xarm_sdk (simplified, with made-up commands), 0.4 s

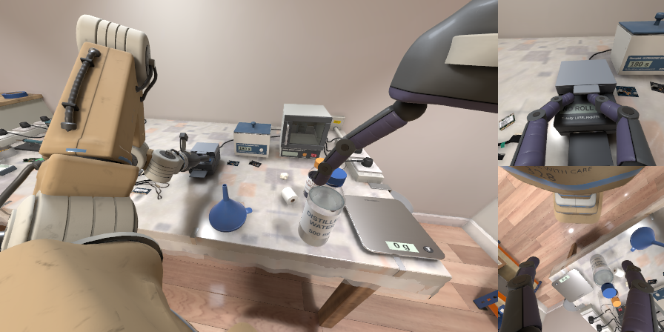R 280 44 297, 0 0 -100, 0 100 0, 126, tips 0 -74 146, 0 74 147. L 353 603 71, 69 57 -44, 64 -77 1, 19, tips 0 18 146, 0 -18 147. Camera 110 66 422, 57 58 -58, 72 -70 0
right.set_servo_cartesian([280.2, 44.1, 297.0, -179.9, -0.1, 180.0])
right.set_gripper_position(850)
right.move_thumb(0.0, -74.4, 146.1)
right.move_index(0.0, 73.6, 146.7)
left.set_servo_cartesian([352.5, 602.9, 71.2, 179.2, -63.8, 40.6])
left.set_gripper_position(131)
left.move_thumb(0.0, 18.1, 145.8)
left.move_index(0.0, -17.9, 146.7)

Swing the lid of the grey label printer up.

right.set_servo_cartesian([280.7, 43.7, 297.0, -179.8, -0.1, 180.0])
left.set_servo_cartesian([354.4, 603.1, 71.0, 179.3, -64.1, 40.5])
left.set_gripper_position(132)
left.move_thumb(0.0, 18.2, 145.9)
left.move_index(0.0, -17.9, 146.9)
